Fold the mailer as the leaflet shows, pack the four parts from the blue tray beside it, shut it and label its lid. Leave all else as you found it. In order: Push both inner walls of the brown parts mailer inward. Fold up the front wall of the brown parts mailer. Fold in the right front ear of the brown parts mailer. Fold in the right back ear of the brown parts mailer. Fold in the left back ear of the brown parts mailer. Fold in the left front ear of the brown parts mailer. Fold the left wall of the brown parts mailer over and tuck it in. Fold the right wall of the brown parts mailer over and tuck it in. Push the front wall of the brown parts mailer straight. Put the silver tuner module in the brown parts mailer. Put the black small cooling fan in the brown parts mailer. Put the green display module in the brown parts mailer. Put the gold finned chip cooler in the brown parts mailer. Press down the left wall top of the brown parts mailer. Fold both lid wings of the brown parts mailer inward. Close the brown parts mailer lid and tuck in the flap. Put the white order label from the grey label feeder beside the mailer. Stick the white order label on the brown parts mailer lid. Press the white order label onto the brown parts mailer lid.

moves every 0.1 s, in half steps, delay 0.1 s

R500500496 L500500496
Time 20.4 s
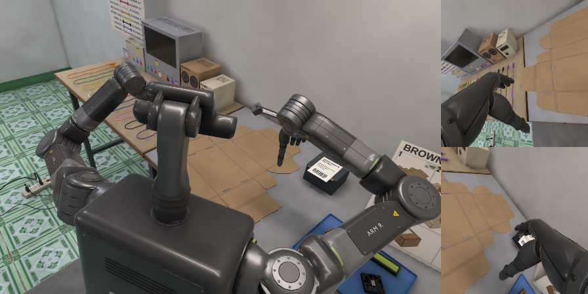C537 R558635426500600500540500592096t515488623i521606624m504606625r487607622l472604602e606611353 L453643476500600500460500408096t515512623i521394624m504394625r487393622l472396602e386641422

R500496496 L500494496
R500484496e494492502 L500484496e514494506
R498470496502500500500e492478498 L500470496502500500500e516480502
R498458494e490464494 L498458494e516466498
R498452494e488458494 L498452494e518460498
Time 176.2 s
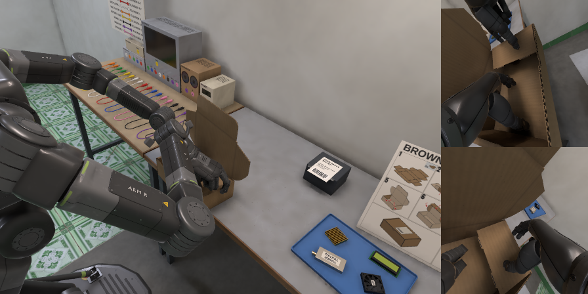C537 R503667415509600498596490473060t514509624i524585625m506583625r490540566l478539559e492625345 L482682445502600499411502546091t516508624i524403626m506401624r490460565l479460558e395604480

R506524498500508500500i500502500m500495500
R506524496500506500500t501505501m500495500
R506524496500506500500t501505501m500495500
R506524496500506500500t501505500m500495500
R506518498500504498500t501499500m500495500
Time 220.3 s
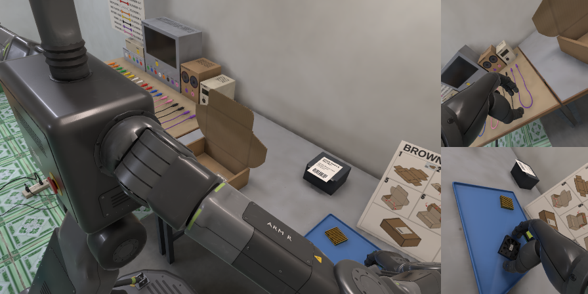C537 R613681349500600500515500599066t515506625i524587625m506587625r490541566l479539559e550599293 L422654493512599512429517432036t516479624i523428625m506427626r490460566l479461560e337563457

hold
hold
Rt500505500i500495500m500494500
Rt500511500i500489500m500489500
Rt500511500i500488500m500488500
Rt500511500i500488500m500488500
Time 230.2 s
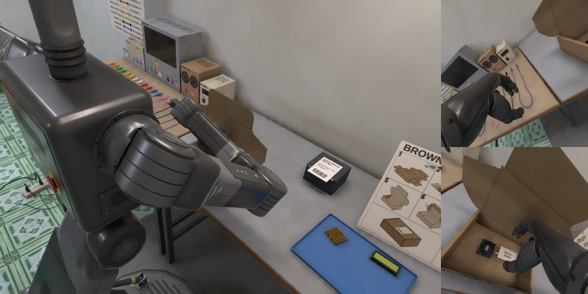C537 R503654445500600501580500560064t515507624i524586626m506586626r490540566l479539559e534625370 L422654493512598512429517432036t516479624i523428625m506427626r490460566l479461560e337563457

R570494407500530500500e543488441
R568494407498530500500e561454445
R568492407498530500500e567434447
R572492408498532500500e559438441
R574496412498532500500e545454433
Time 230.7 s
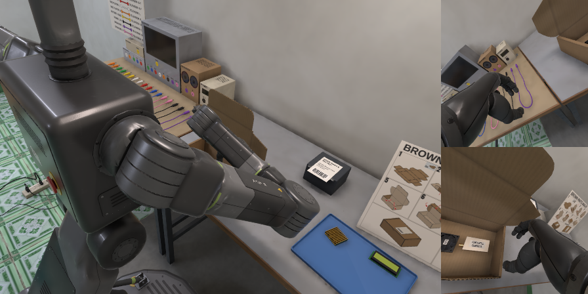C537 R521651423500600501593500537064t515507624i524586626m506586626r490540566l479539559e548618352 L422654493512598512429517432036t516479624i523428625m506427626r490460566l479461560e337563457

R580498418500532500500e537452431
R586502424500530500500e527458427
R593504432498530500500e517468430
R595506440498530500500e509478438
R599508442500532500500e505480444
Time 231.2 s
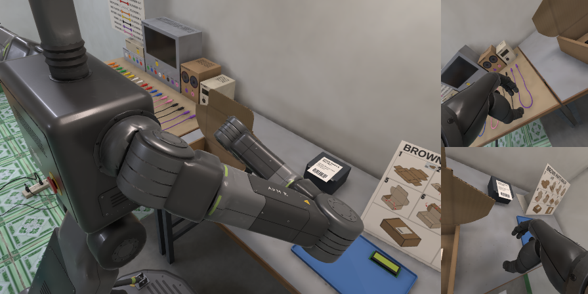C537 R545651402500600500600500508064t515507624i524586626m506586626r490540566l479539559e558605327 L422654493512598512429517432036t516479624i523428625m506427626r490460566l479461560e337563457

R597510444500532500500e503480448
R599508442500532500500
R599508442500530500500
R597508444500530498500
R597508444500530498500
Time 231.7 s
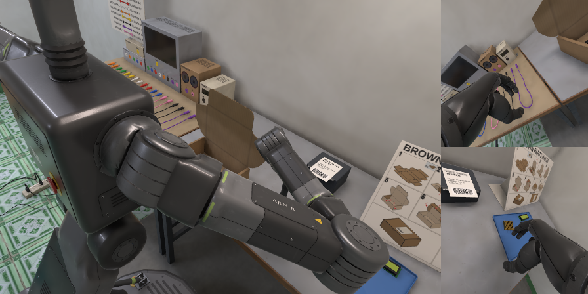C537 R568653389499600500599501483064t515507624i524586626m506586626r490540566l479539559e558601314 L422654493512598512429517432036t516479624i523428625m506427626r490460566l479461560e337563457

R597508444500530498500
R597508442500532500500e502486490
R597508444500532500500e504488498
R599506444500530498500e504492504
R597508444500530498500
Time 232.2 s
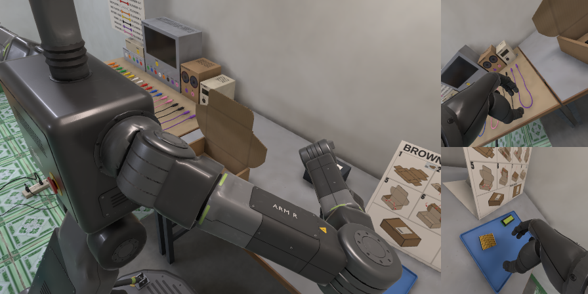C537 R596655374499600500589500454064t515507624i524586626m506586626r490540566l479539559e557597307 L422654493512598512429517432036t516479624i523428625m506427626r490460566l479461560e337563457

R595508444500530498500
R597508444502530500500
R597508444500530500500
R575506454500526498500
R538502477
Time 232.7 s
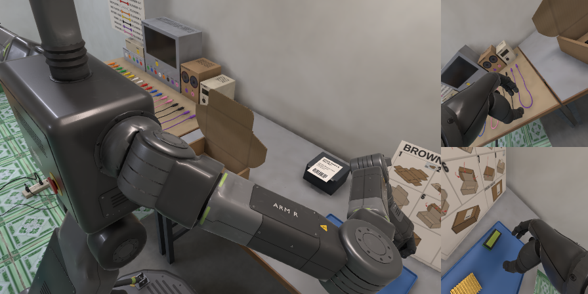C537 R618657362499600500575501434064t515507624i524586626m506586626r490540566l479539559e558597310 L422654493512598512429517432036t516479624i523428625m506427626r490460566l479461560e337563457

hold
hold
hold
R498502498
hold
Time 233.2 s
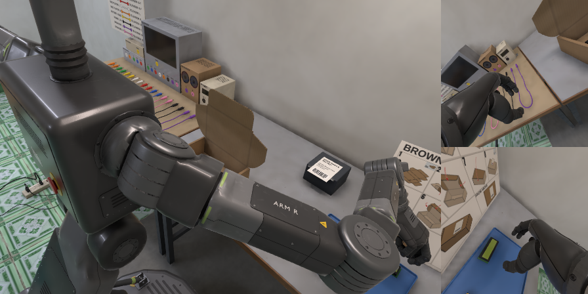C537 R623657359500600500571500430064t515507624i524586626m506586626r490540566l479539559e558597312 L422654493512598512429517432036t516479624i523428625m506427626r490460566l479461560e337563456

R500504500
R500504498
hold
hold
hold
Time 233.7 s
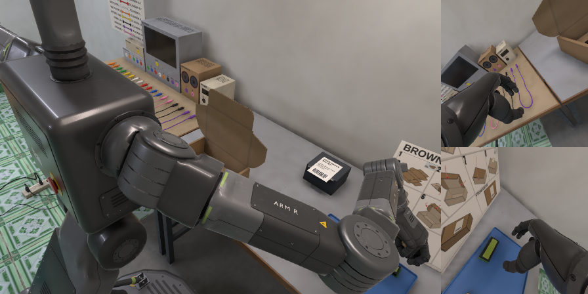C537 R623658360500600500571500430064t515507624i524586626m506586626r490540566l479539559e558598312 L422654493512598512429517432036t516479624i523428625m506427626r490460566l479461560e337563457

R508526506t500494500i500506500m500506500
R518554516t500489500i500512500m500512500
R522568520m500511500
R522564516500502500500
R514554508
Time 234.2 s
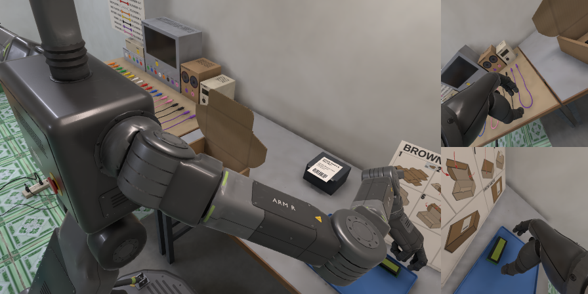C537 R627668363500600500571500430086t514497625i524597626m506597626r490540566l479539559e558602319 L422654493512599512429517432036t516479624i523428625m506427626r490460566l479461560e337563457

R508546504
R504538500
R500534498
R500530498
R500526498
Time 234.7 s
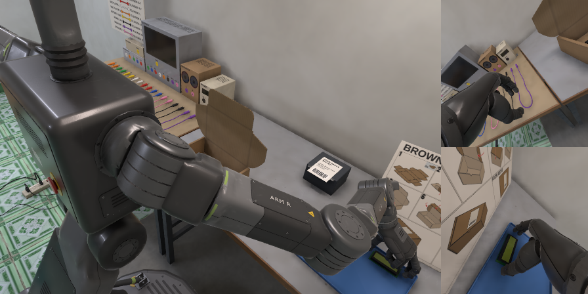C537 R628679364500600500570500429087t514496624i524598626m506598626r490540566l479539559e557607326 L422654493512598512429517432036t516479624i523428625m506427626r490460566l479461560e337563456

R500516498
hold
hold
Rt501505500i500495500m500495500
Rt501511500i500490500m500489500
Rt500511500i500489500m500488500
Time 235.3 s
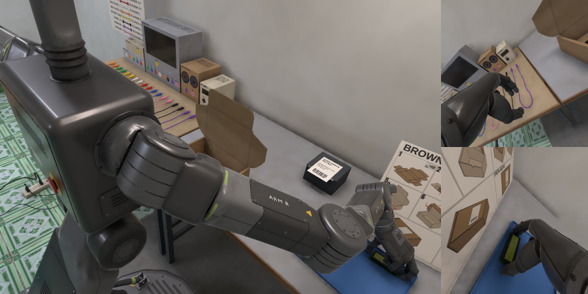C537 R628682364500600500570500429085t515497625i524596626m506598625r490540566l479539559e557609328 L422654493512598512429517432036t516479624i523428625m506427626r490460566l479461560e337563457

Rt500511500i500490500m500488500
Rt500501500i500501500m501500500
Rt500509500i499498500m500497500r500500499l500500499
Rt500510500i499497500r500500497l500500497
Rt500512500i499494500m500495500
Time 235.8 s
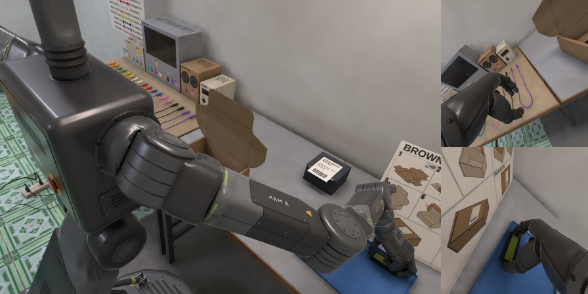C537 R628681364500600500570500429069t515505624i524589626m506588625r490540565l479539558e557609328 L422654493512598512429517432036t516479624i523428625m506427626r490460566l479461560e337563457

Rt501512500i500493500m500494500r500500497
R500504496t501514500i500493500m500493500r500500497l501501498
Rt501515499i500492500m500493499l501501498
Rt501517499m500492499r500501497l500501498
Rt501518499i499492500m500491499l500500498
Rt501520499i499491500m500490499r500501498l500500498
hold
Rt501522499i499489500m500489499r500501498l500501498
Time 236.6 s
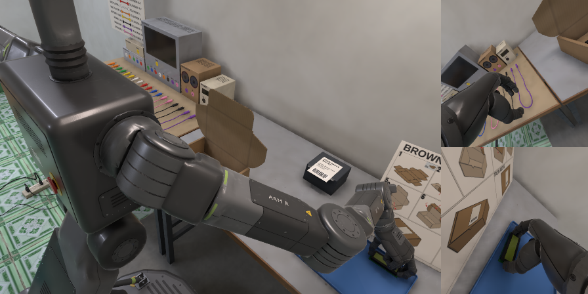C537 R628681364500600500570499429067t515506624i524588625m506588625r490541558l478541553e557609328 L422654493512598512429517432036t516479624i523428625m506427626r490460566l479461560e337563457

hold
R496480496502494500500
R492436494502486500500t501523498r500501499
R484398494500480500500e513452442
R474386499500478502500e511446444
R456400511500474502500
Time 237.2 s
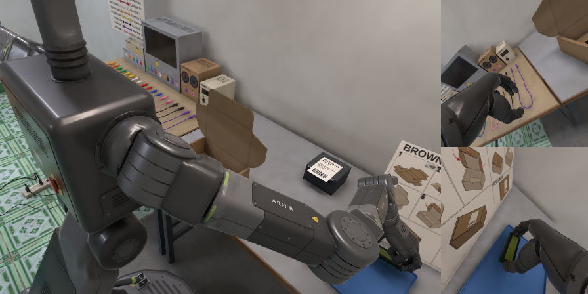C537 R627671364501600500576499435067t515506625i523588625m506588625r490542557l478541551e558604319 L422654493512599512429517432036t516479624i523428625m506427626r490460566l479461560e337563456

R435424525500472500500
R415452538500470500500
R403474542500472502500
R399490546500474502500
R395496548500474502500e500506508
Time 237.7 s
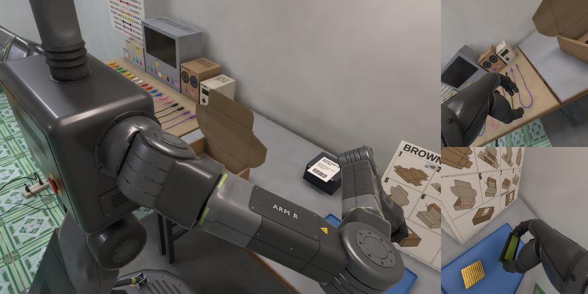C537 R607653372501600500590499457067t515506625i523588625m506588625r490543557l478541551e557597307 L422654493512598512429517432036t516479624i523428625m506427626r490460566l479461560e337563456

R397498550502474502500e502506516
R399496548502474502500e504510524
R397496548500474502500e505518532
R397496548500474502500e505522540
R397496548500474502500e505522548
